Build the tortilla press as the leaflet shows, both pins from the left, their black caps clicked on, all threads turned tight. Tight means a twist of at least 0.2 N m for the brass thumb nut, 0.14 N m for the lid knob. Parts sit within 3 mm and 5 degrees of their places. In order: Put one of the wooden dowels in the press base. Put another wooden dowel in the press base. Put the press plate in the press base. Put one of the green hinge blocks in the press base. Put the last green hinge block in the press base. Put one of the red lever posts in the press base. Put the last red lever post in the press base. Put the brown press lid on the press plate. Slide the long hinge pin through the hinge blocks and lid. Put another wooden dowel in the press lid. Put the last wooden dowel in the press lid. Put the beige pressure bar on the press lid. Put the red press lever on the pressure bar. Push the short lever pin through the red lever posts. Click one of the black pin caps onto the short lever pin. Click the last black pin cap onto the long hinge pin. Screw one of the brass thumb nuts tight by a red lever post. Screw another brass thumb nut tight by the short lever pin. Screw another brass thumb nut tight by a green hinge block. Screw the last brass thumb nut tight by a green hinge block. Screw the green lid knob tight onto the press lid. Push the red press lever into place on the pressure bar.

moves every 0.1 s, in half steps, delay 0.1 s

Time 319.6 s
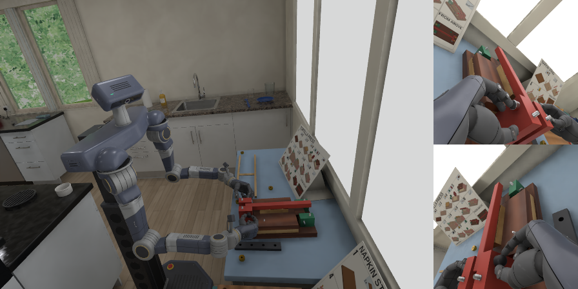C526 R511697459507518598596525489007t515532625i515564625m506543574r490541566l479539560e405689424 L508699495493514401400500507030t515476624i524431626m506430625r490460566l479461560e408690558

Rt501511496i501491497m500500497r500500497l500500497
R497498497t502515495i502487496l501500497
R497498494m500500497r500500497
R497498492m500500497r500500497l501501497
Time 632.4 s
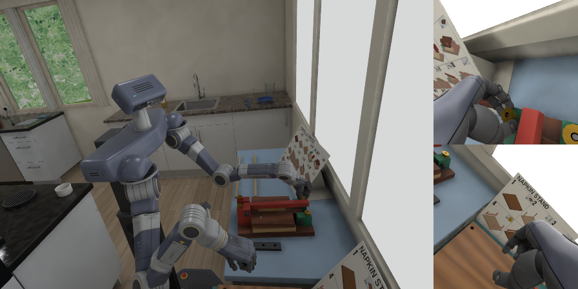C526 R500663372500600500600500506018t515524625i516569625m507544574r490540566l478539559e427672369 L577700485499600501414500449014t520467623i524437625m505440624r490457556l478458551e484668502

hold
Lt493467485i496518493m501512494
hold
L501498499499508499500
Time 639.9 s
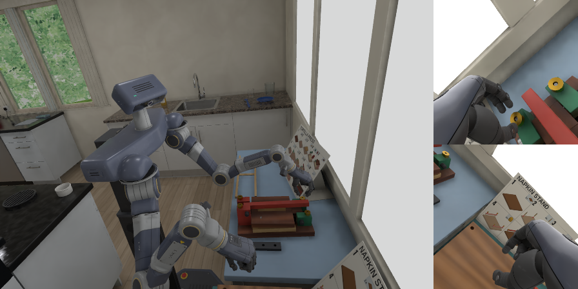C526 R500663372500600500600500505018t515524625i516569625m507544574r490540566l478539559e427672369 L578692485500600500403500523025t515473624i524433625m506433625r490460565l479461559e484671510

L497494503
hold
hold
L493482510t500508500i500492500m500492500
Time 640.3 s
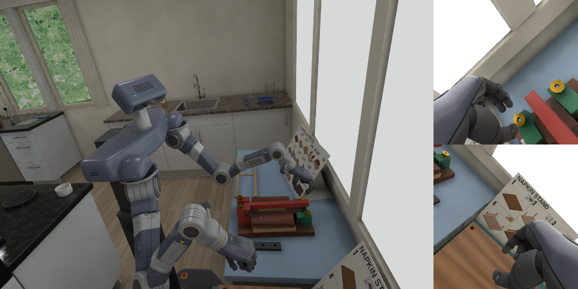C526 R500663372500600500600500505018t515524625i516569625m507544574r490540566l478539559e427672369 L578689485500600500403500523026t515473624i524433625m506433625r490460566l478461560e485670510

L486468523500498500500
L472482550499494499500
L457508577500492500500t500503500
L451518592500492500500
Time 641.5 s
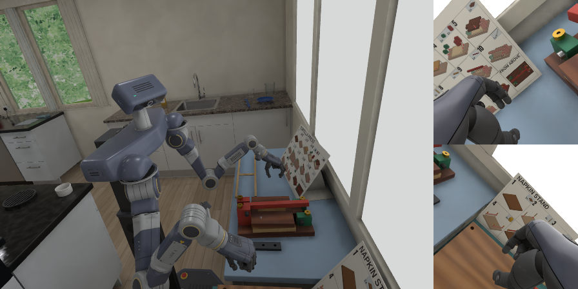C526 R500663372500600500600500505018t515524625i516569625m507544574r490540566l478539559e427672369 L553695533500600500400500507042t515482624i524425625m506425625r490460566l478461560e465685523

L450518590500492500500
L451518589500492500500
L454518583500492500500
L463514567501494501500
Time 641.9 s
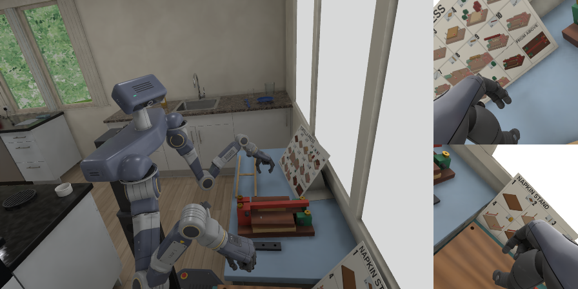C526 R500663372500600500600500505018t515524625i516569625m507544574r490540566l478539559e427672369 L541699555501600500400501499042t515482624i524425625m506425625r490460566l478461560e457688527

L473508549501496501500
L485504524
L493502507500498500500
hold
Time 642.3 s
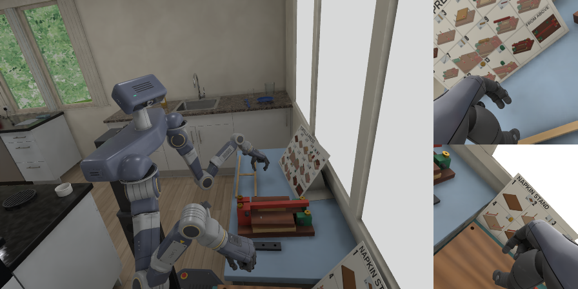C526 R500663372500600500600500505018t515524625i516569625m507544574r490540566l478539559e427672369 L538701561500600500400500498042t515482624i524425625m506425625r490460566l478461560e456688528

hold
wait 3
L499498499
hold
hold
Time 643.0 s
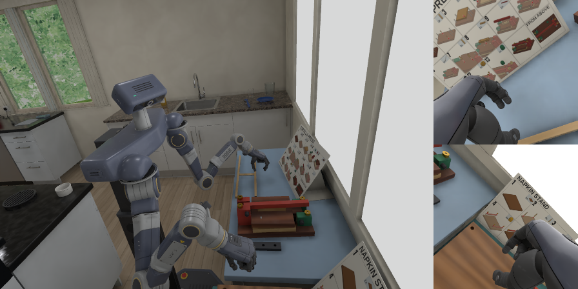C526 R500663372500600500600500505018t515524625i516569625m507544574r490540566l478539559e427672369 L538701561500600500400500497042t515482624i524425625m506425625r490460566l478461560e456688528

L499500501
hold
B499504496
B498514484
B496528467
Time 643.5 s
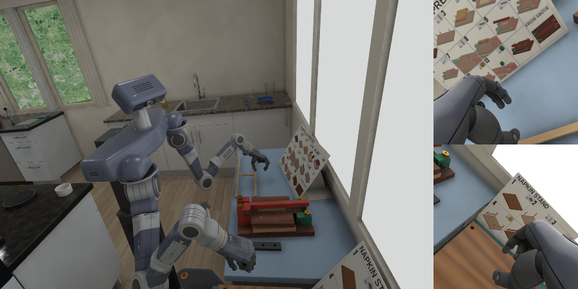C526 R499663372500600500600500505018t515524625i516569625m507544574r490540566l478539559e426672369 L539701560500600500400500498042t515482624i524425625m506425625r490460566l478461560e456688528

B494541452
B492551442
B492557436
B492558435
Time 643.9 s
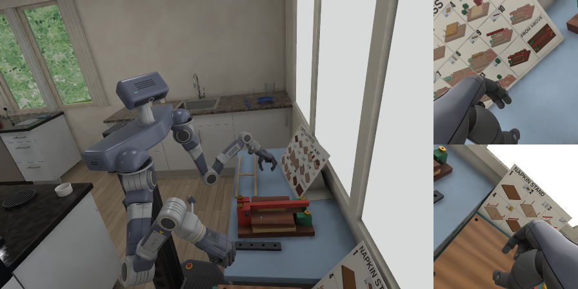C526 R479663381500600500599500487018t515524625i516569625m507544574r490540566l478539559e408672390 L552701559500600500401500515042t515482624i524425625m506425625r490460566l478461560e466688541

B493553439
B494545447
B496534460
B497520477
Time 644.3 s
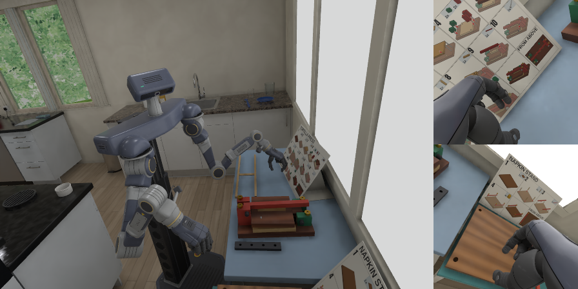C526 R465663390500600499596500472018t515524625i516569625m507544574r490540566l478539559e396672408 L564701556500600500405500530042t515482624i524425625m506425625r490460566l478461560e474688550

hold
hold
hold
hold
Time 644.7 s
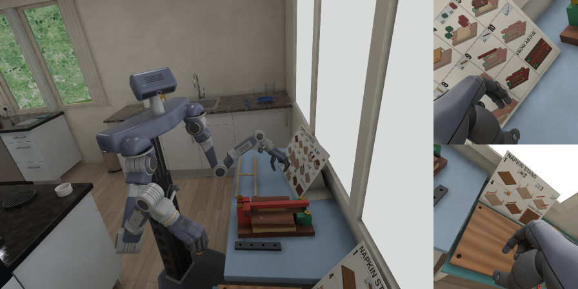C526 R463663391500600500595500470018t515524625i516569625m507544574r490540566l478539559e394672414 L565701554500600500405500533042t515482624i524425625m506425625r490460566l478461560e477688552

hold
hold
hold
hold
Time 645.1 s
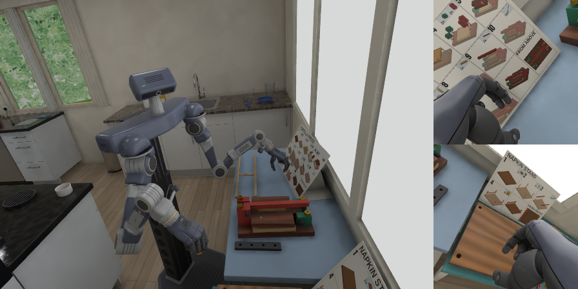C526 R463663392500600500595500470018t515524625i516569625m507544574r490540566l478539559e394672414 L565701555500600500405500532042t515482624i524425625m506425625r490460566l478461560e477688552

hold
L489488517500498500500
L480476542500496500500
L470464563500494500500
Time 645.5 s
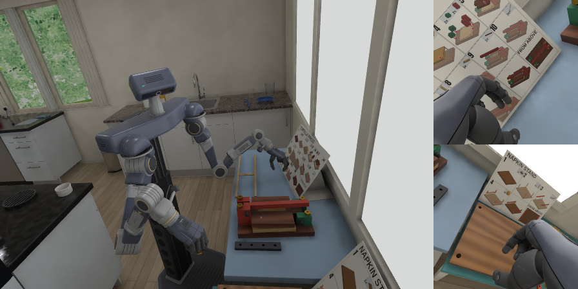C526 R463663391500600500595500470018t515524625i516569625m507544574r490540566l478539559e394672414 L564699557500600500405500531042t515482624i524425625m506425625r490460566l478461560e477688552

L464456573500494500500
L461450579500492500500
L461450582500492500500
L464450584499492501500
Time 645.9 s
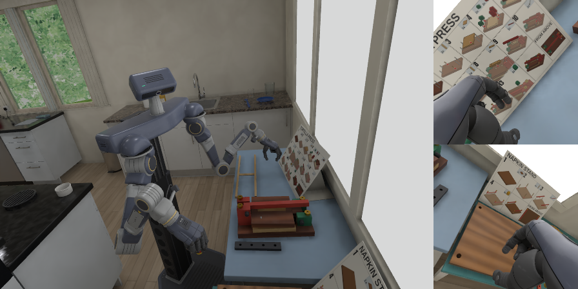C526 R463663391500600500595500470018t515524625i516569625m507544574r490540566l478539559e394672414 L556688575501600500403501526042t515482624i524425625m506425625r490460566l478461560e481687556

L470452587499492501500
L491458591500490500500
L516468590501490501500
L544480581501492501500
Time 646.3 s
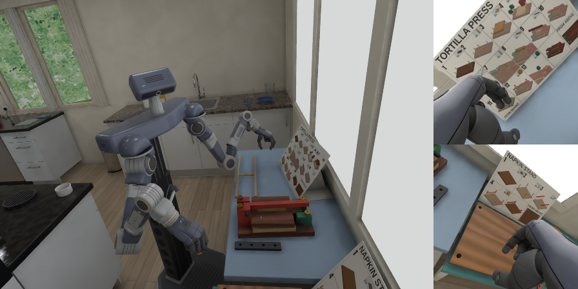C526 R463663391500600500595500470018t515524625i516569625m507544574r490540566l478539559e394672414 L554679594500600500402500519042t515482624i524425625m506425625r490460566l478461560e492681563

L567490572500492500500
L578496566500492500500
L582498562501492499500
L584500560501492499500
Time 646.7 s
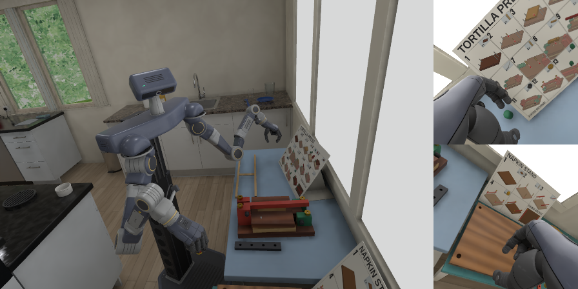C526 R463663391500600500595500470018t515524625i516569625m507544574r490540566l478539559e394672414 L570678609500600499401500513042t515482624i524425625m506425625r490460566l478461560e503671572

L581506560501492499500
L575526555501492499500
L563552547501492499500
L542578529
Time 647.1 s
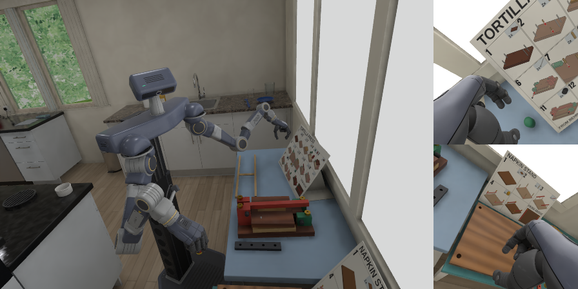C526 R463663391500600500595500470018t515524625i516569625m507544574r490540566l478539559e394672414 L585682620499600499400499509042t515482624i524425625m506425625r490460566l478461560e509663577

L520594514
L506600503
L500596497
L497576497
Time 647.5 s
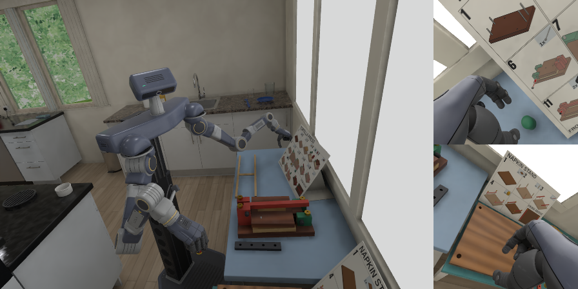C526 R463663392500600500595500470018t515524625i516569625m507544574r490540566l478539559e393672414 L590704623499600500400499507042t515482624i524425625m506425625r490460566l478461560e507665579

L499552499
L499526499
hold
hold
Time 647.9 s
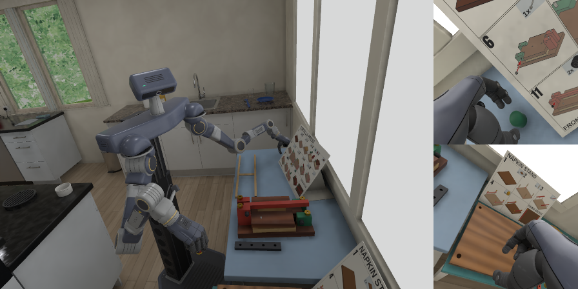C526 R463663392500600500595500470018t515524625i516569625m507544574r490540566l478539559e393672414 L590711623500600500400500507042t515482624i524425625m506425625r490460566l478461560e506667578

hold
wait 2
L497514500
L496530499t500495500i500504500m500504500
L496534499
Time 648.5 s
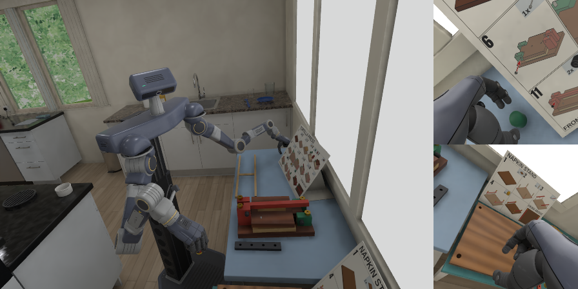C526 R463663391500600500595500470018t515524625i516569625m507544574r490540566l478539559e394672414 L590712623500600500400500507042t515482624i524425625m506425625r490460566l478461560e506667578

L499528499501498499500t500495500i500504500m500504500
L499518499t500496500i500504500m500504500
Lt500496500i500504500m500504500
Li500504500m500504500
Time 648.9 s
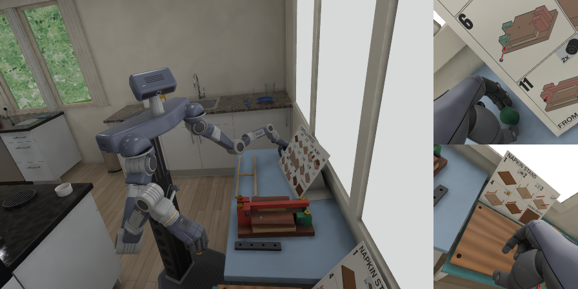C526 R463663392500600500595500470018t515524625i516569625m507544574r490540566l478539559e394672414 L590719622500600500400500506030t515476624i524430625m506430625r490460566l478461560e505668578

Lt500496500i500504500m500504500
Lt500496500i500504500m500504500
Lt500496500i500504500m500504500
Lt499500500i501500500m499500500
